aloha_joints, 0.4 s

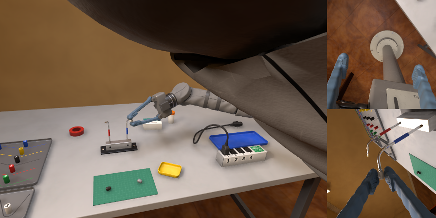R joints 60 19 -49 54 -81 60 -157, 756 -8 151, 33 90 -27, -40 -13 -91, 11. L joints 134 42 -82 116 -92 134 -144, 304 152 434, 0 0 -100, 3 -100 0, 124. Camera 224 515 530, 54 -74 -40, -79 -61 4
[2.330, 0.731, -1.430, 2.031, -1.611, 2.336, -2.515, 1.00, 1.055, 0.333, -0.851, 0.938, -1.422, 1.056, -2.737, 0.09]

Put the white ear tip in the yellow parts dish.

[2.331, 0.731, -1.428, 2.032, -1.610, 2.336, -2.513, 1.00, 1.046, 0.347, -0.853, 0.982, -1.429, 1.039, -2.704, 0.00]
